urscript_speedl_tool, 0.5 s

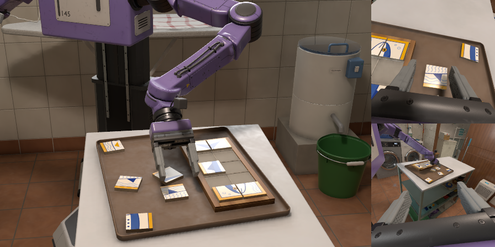R -585 338 1475, 80 23 -56, -47 -34 -81, 94. L -10 585 996, 20 61 -76, -97 0 -26, 67. Camera 643, 0 42 91, 100 -1 0

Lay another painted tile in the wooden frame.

speedl(in_tool([0.000, 0.000, 0.000, 0.00, 0.00, 0.00]), a=5) # right
rq_move(0) # right
speedl(in_tool([0.001, 0.006, 0.003, 0.00, 0.00, 0.00]), a=5) # left
rq_move(74) # left
